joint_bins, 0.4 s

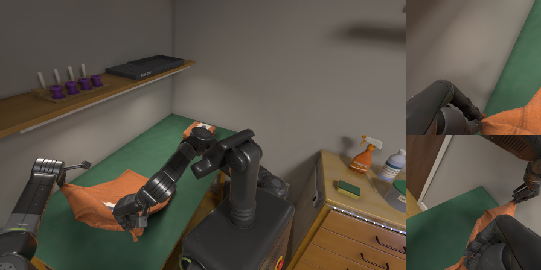R joints 110 -1 -81 113 -116 86 -102, 354 160 149, 3 1 -100, 81 59 3, 0, tips 15 36 123, 21 48 125, 3 46 125, -12 47 122, -28 49 110. L joints 104 43 -85 77 70 -56 21, 701 243 149, 20 6 -98, -94 29 -17, 0, tips 14 -39 125, 22 -49 125, 7 -51 125, -13 -47 122, -28 -49 110. Torso joints 185. Base. Camera -69 336 776, 54 -66 -52, -74 -67 8

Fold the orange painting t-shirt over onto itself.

160 120 132 119 153 118 129 0 128 128 128 128 128 128 128 128 128 128 128 128 128 128 128 139 149 132 153 118 121 138 0 128 128 128 128 128 128 128 128 128 128 128 128 128 128 128 129 128 128 128
